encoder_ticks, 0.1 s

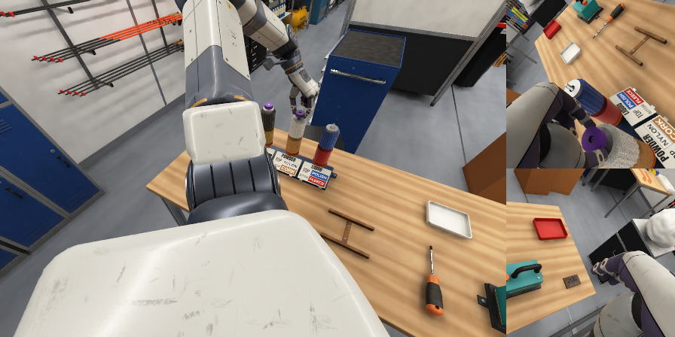R joints 99 32 -66 91 -113 98 -127, 610 -135 456, 0 0 -100, 100 0 0, 96, tips 15 -12 123, 21 106 124, 4 106 125, -13 107 122, -28 104 102. L joints 1 117 -48 75 -3 66 70, 344 639 240, 0 0 -100, -65 76 0, 12, tips 15 -28 124, 15 -66 125, 6 -44 68, -10 -40 60, -20 -39 55. Torso joints 819. Base. Head 79 49. Camera 64 75 647, 13 64 -76, 98 -20 0
3178,2415,1295,3088,760,3163,599,96,15,-12,123,21,106,124,4,106,125,-13,107,122,-28,104,102,2057,3385,1504,2901,2009,2800,2849,12,15,-28,124,15,-66,125,6,-44,68,-10,-40,60,-20,-39,55,819,0,0,2048,2944,2610

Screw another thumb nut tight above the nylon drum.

3176,2417,1295,3090,760,3162,599,96,15,-12,123,21,106,124,4,106,125,-13,107,122,-28,104,102,1926,3316,1708,2777,1863,3011,2697,0,19,-45,119,17,-51,121,6,-44,65,-10,-40,57,-21,-39,53,821,0,0,2048,2942,2610
